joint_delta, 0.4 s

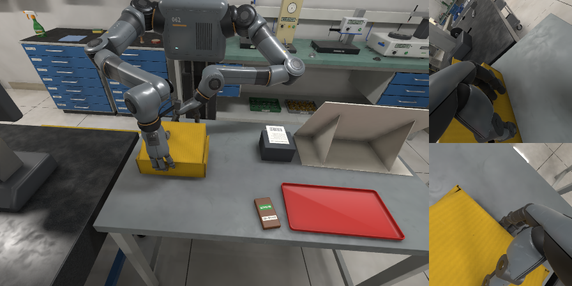R joints 66 32 -64 78 76 -84 48, 585 -28 100, -61 1 -79, 78 17 -60, 96, tips 17 -15 121, 29 104 124, 6 107 125, -18 107 121. L joints 35 53 -58 131 52 -57 -7, 430 11 88, 15 3 -99, -15 99 1, 50, tips 17 -13 123, 27 -79 125, 6 -80 125, -16 -80 121. Torso joints 716. Base. Camera 1075 154 584, -75 -3 -66, -7 100 3

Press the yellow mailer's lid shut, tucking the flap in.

R427586486676359608583491t500506502i500499501m500499499r500501500 L498504505513513492515501t500500501i500500500m500500500r500499499 B500500500
